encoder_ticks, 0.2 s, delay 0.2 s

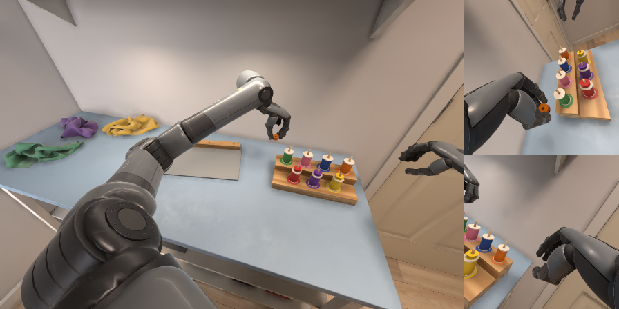R joints 52 35 -28 78 74 -47 -8, 758 -81 180, 23 44 -87, 72 53 46, 23, tips 17 27 123, 25 66 125, 6 66 125, -14 67 121. L joints 39 60 -18 96 74 -74 -4, 652 304 167, 2 -2 -100, -85 53 -3, 19, tips 17 -27 124, 25 -62 125, 6 -63 125, -13 -41 61. Torso joints 583. Base. Head 41 40. Camera 114 56 548, 58 50 -64, 66 -75 0
2642,2450,1734,2936,2888,1508,1958,23,17,27,123,25,66,125,6,66,125,-14,67,121,2493,2726,1842,3137,2885,1204,2004,19,17,-27,124,25,-62,125,6,-63,125,-13,-41,61,583,0,0,2048,2514,2502

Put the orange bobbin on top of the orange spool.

2642,2450,1734,2936,2888,1508,1958,23,17,27,123,25,66,125,6,66,125,-15,67,121,2629,2619,1730,3103,2758,1182,2176,4,18,-33,123,25,-57,124,6,-61,124,-13,-41,61,583,0,0,2048,2514,2503
